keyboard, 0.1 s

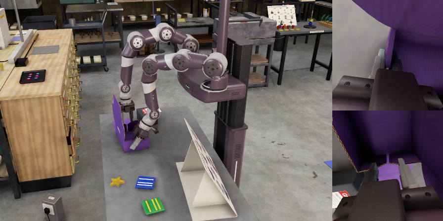R -244 948 1752, 0 100 0, -95 0 -32, 46. L -194 992 1539, -53 82 -20, -33 2 94, 16. Base. Camera 1026, 0 45 89, 100 1 0

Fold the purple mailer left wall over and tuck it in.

L> x7
